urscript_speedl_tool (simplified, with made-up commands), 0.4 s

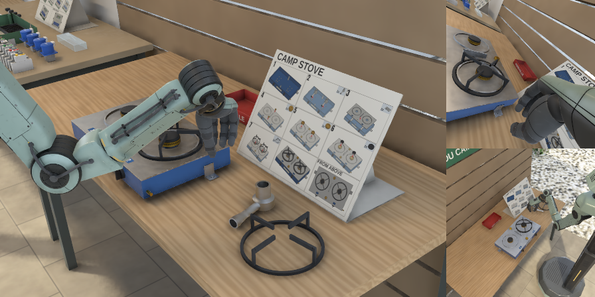R -60 608 1150, -1 99 10, 24 -9 96, 24, tips 19 34 149, 27 78 150, 5 78 150, -16 78 145. Base. Camera 1558, -3 47 88, 100 6 0

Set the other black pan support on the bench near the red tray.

speedl(in_tool([0.168, 0.165, -0.010, 0.03, -0.04, -0.27]), a=5)
rq_move(200)
set_thumb([0.000, 0.000, 0.000])
set_index([0.000, 0.000, 0.000])
set_middle([0.000, 0.000, 0.000])
set_ring([0.000, 0.000, 0.000])
set_base([0.000, 0.000, 0.000])
